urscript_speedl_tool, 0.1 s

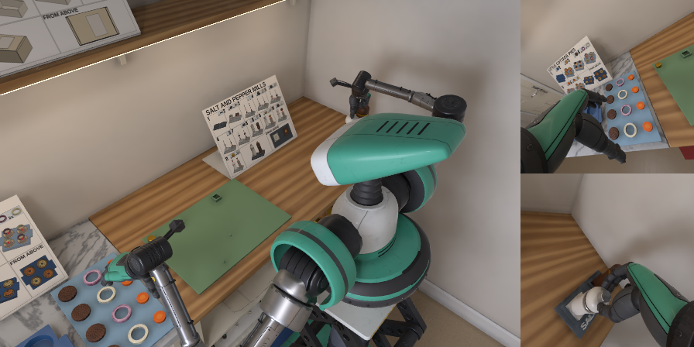R 390 851 1378, 1 100 0, 32 0 95, 29, tips 15 25 124, 24 69 125, 6 68 126, -10 40 66, -22 39 60. L -296 798 521, 0 100 0, 88 0 -47, 96, tips 15 12 123, 21 -106 124, 4 -106 125, -13 -107 122, -28 -104 102. Base. Camera 1037, 0 65 76, 100 0 0

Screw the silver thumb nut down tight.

speedl(in_tool([0.000, 0.000, 0.000, 0.00, 0.00, 0.00]), a=5) # right
rq_move(199) # right
set_thumb([0.001, 0.017, 0.000]) # right
set_index([0.000, -0.019, 0.000]) # right
set_middle([0.000, -0.019, 0.000]) # right
set_ring([0.000, 0.000, 0.000]) # right
set_little([0.000, 0.000, 0.000]) # right
speedl(in_tool([0.000, 0.000, 0.000, 0.00, 0.00, 0.00]), a=5) # left
rq_move(0) # left
set_thumb([0.000, 0.000, 0.000]) # left
set_index([0.000, 0.000, 0.000]) # left
set_middle([0.000, 0.000, 0.000]) # left
set_ring([0.000, 0.000, 0.000]) # left
set_little([0.000, 0.000, 0.000]) # left
set_base([0.000, 0.000, 0.00])
